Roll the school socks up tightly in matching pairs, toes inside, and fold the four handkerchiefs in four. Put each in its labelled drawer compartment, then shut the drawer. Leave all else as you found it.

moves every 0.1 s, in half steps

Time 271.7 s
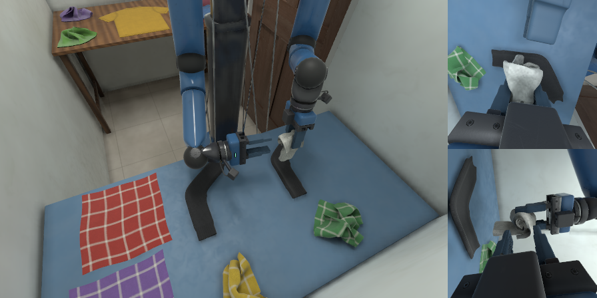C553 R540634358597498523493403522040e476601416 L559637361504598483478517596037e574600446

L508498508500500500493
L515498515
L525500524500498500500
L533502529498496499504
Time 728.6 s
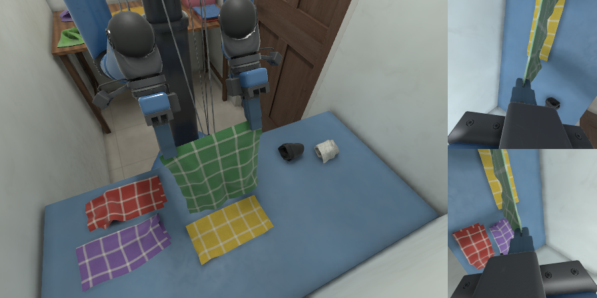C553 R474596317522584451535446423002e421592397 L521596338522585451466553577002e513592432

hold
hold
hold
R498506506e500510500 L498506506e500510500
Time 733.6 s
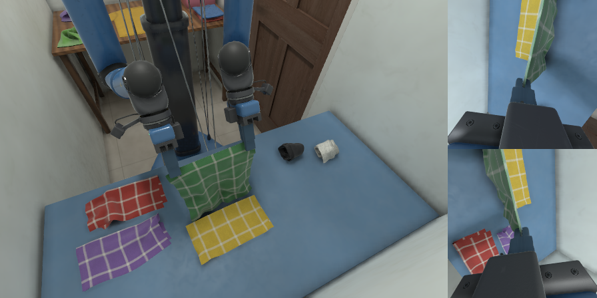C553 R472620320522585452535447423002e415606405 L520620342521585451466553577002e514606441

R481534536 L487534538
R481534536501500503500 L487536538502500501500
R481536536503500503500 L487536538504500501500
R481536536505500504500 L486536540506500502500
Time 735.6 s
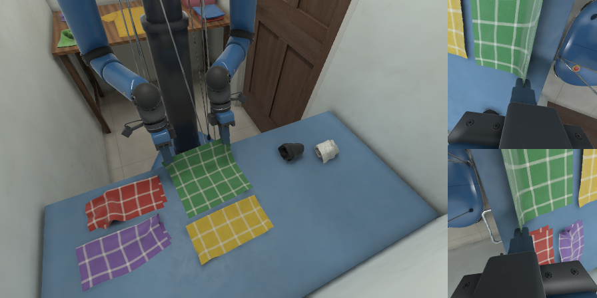C553 R458655353514595472539469413002e395602427 L505654374513595471461531587002e521603468

R497500501
hold
R499496496503498503500 L505500498504498501500
R504492489504496506500 L507500492508496503500
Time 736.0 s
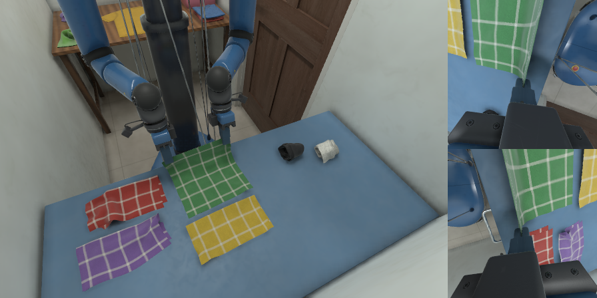C553 R458654352513596473540470413002e396603427 L506654374512596473460529587002e520603467

R509488480508496507500 L510500484509494503500
R514484473512494508500 L511500481513494505500
R518482466512494508500 L513498475513494505500
R520482462513496507500 L515494469513496507500
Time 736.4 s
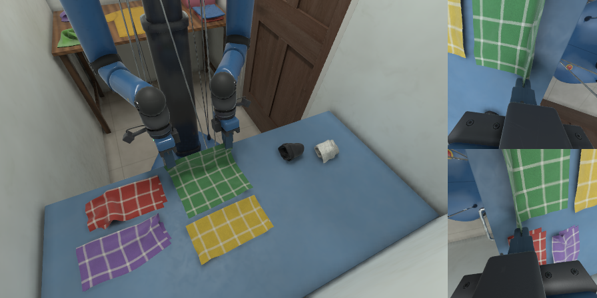C553 R461651346509598481545479413002e404605418 L508654369509598482455520587002e517605459

R520482461513498507500 L518490468511498506500
R520484461511500506500 L518488468511498504500
R520488461509500505500 L518488468511500504500
R520494461509500505500 L518492468509500505500
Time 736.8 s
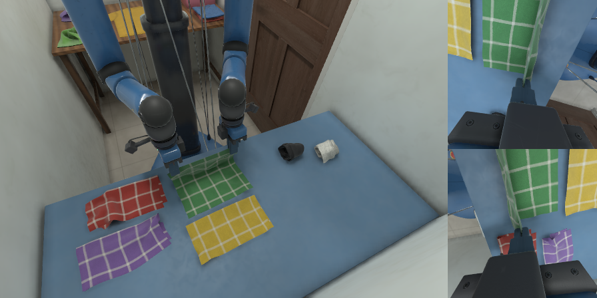C553 R466648337505599489546488412002e414606406 L512652361505599490454511588002e514606447

R520502461511500506500 L518500466511500506500
R518510462513500507500 L518510468513500507500
R517518464513500507500 L517516470513500507500
R518522466512500508500 L516518472511500506500
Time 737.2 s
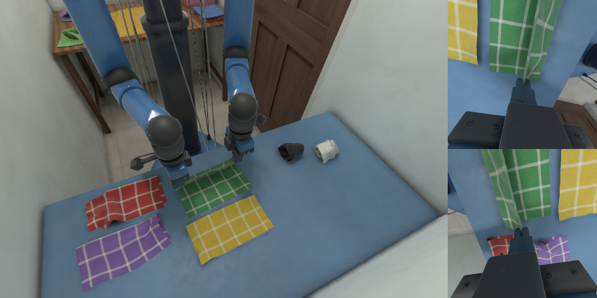C553 R470651329500600499546499411002e423604394 L516654354500600499454501589002e514606435

R518526468510500508500 L516520474511500506500
R515528469511500506500 L513524475513500507500
R513532471511500506500 L513526475513500505500
R515534471511500506500 L512528477511500504500
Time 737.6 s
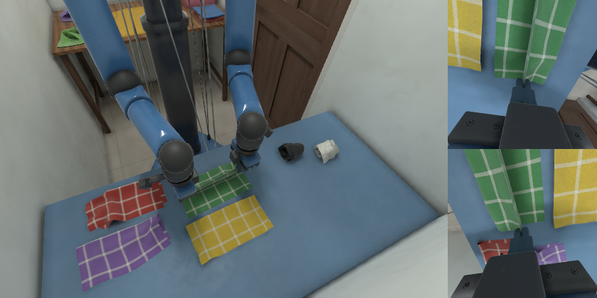C553 R474658322495600508546510412002e430600384 L519660348496600509454490588002e515604424

R514536473513500507500 L511530481511500506500
R511536476513500507500 L510530483513500507500
R509534482511500506500 L510528484513500507500
R507532486511500506500 L508526488511500506500
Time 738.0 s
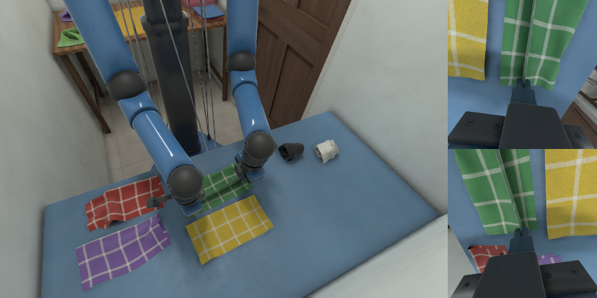C553 R476666317490598518545520413002e437595373 L521667344491598518455480587002e517601414

R504524489509502505500 L505522493509500505500
R503516492505502504500 L504516495506500502500
R501510496 L503508499502500501500
hold
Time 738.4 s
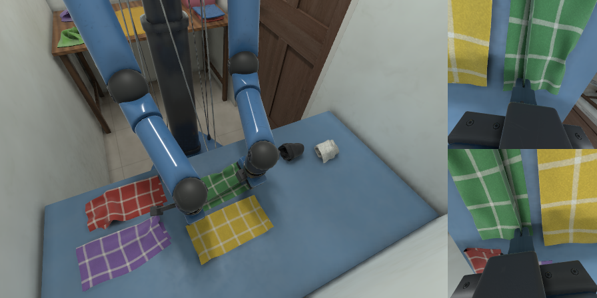C553 R477670315488597522544525414002e441590366 L521670343489597522455476586002e518599409

hold
hold
R497500501
R497500501500500500520 L500500500500500500534
hold
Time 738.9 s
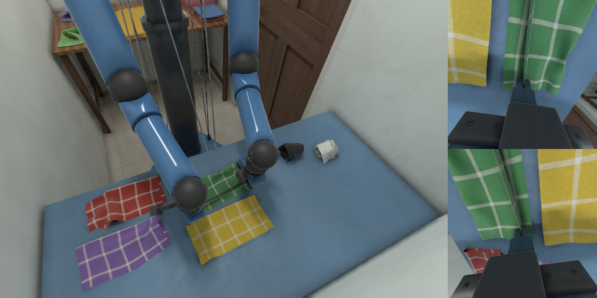C553 R477669316488597521544524414002e441590367 L521670343489597522455476586002e518599409

hold
hold
hold
L500498500
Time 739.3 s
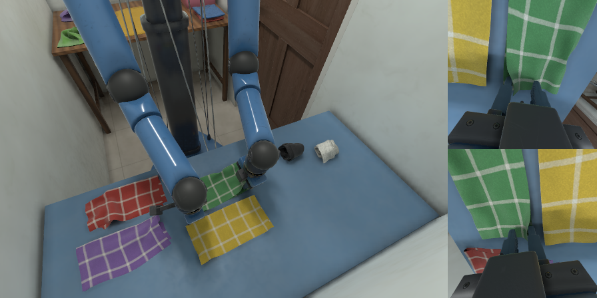C553 R477669316488597521544524414022e441590367 L521670343489597522455476586036e518599409

hold
hold
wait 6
R501492498 L501492498
R503484497 L501484496
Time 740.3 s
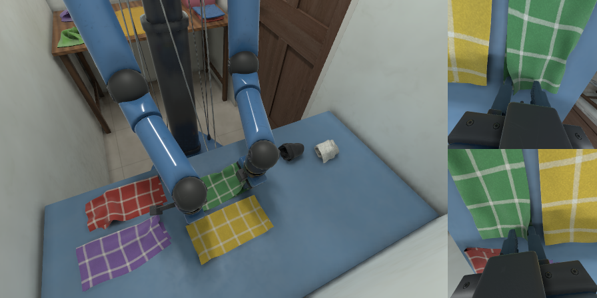C553 R477669316488597521544525414022e441590367 L522669343489597522455476586036e518599409

R505474493 L503476492
R505468491 L505470493
R504462495 L504464495
R503460499 L501460498
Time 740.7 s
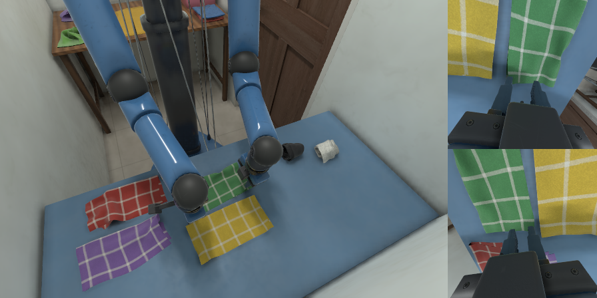C553 R478662314488597521544524414022e441590367 L522663342489597521455476586036e519598408

R500458500 L500456500
R500458500 L499458502
R500460500 L499462502
R500464500 L500464500
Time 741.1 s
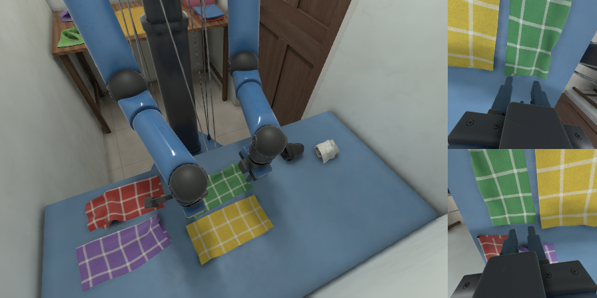C553 R478653314488597521544524414022e440591368 L522654342489597521455476586036e519599409

R499472502 L500472500
R499480502 L500480500
R500490500 L500490500
hold
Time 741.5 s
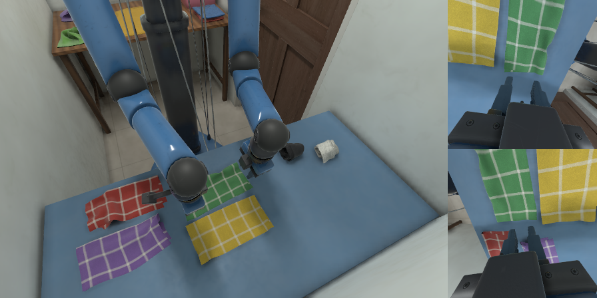C553 R478648314488597521544524414022e440591368 L522649342489597521455476586036e519598408

hold
B499500500
B493500501
B483501503
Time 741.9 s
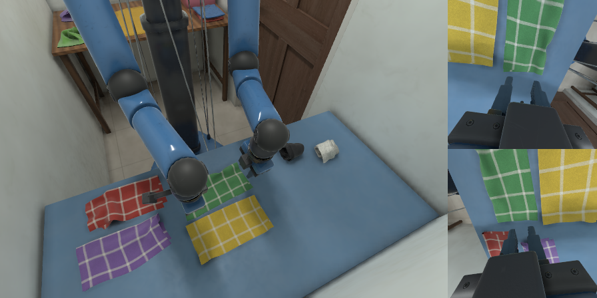C553 R478649315488597522544525414022e440591369 L522649342489597522455476586036e518598409

B471502505
B461503506
B452503507
B445503509
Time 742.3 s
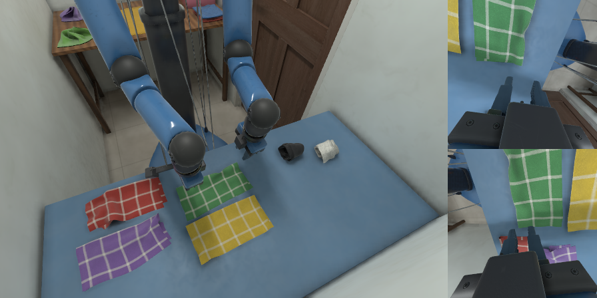C553 R475648334488597521546525415022e437591384 L519649363488597521453476585036e515598426

B440504510
B437504510
B437504510
B439503510
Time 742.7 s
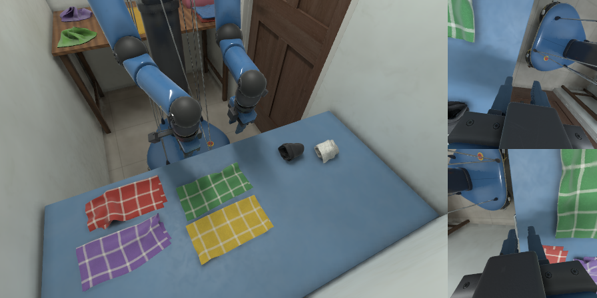C553 R471648362487597521549524416022e431591410 L514649392488597521451476584036e508598455

B443503509
B449503509
B457503507
B468502505
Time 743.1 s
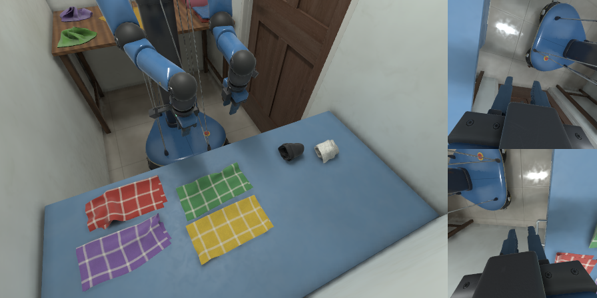C553 R467648384487597520551524417022e426591432 L509649415487597520449476583036e501598478

B479501504
B491501502
L501502494
hold
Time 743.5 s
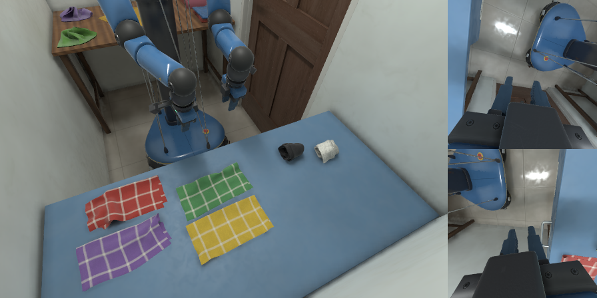C553 R467648387486597520551524418022e424591437 L508649418487597520448476582036e499598484

hold
hold
R498496505
hold
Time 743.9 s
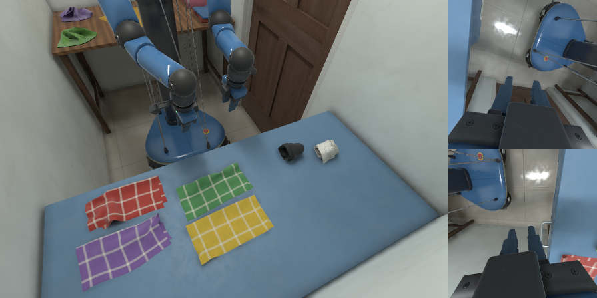C553 R467648387486597520551524418022e425591437 L509649418487597520448476582036e499598484

hold
hold
R494502499496500498500 L498500499496500498500
R487502501491502496503 L497500501491502496503
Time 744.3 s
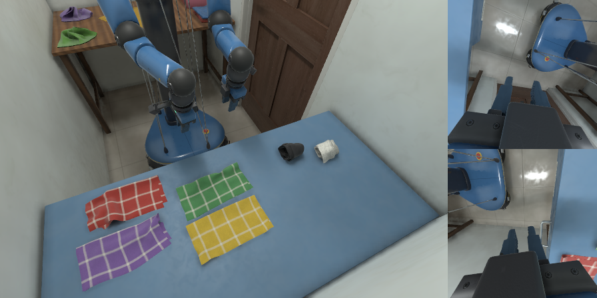C553 R466649386487597518551522417022e424592438 L508649418488598519448478583036e499599484

R477504503484502491500 L495500502486502492500
R471506502481502489506 L495500502483502490504
R466512502477504487500 L493500501481504489500
R466518498475504487500 L493500501479504488505
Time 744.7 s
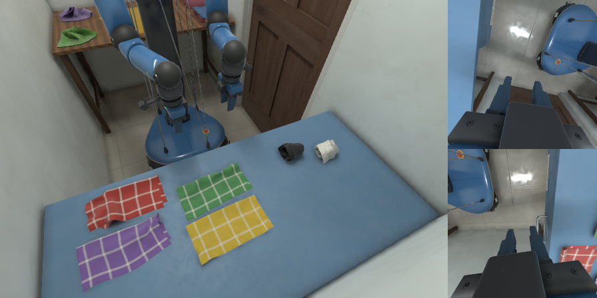C553 R459651387496600503550504414028e415598447 L507649418496600505449493586042e497601492

R467522496475504487500 L493500501477504487500
R468524494475504487504 L493500501477504487500
R468526492474504486500 L493500501477504487500
R469528490474504486500 L493500501477504487503
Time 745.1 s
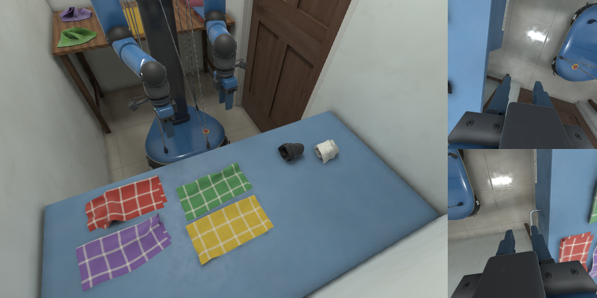C553 R452656385507598483547482413032e404604459 L506649418505599487452514587045e494604502

R471530487474504486500 L493498501475504487500
R472532485475504487500 L493498501477506487500
R473536483475504487500 L493498501477506487500
R473542481474504486503 L493500501477504487503
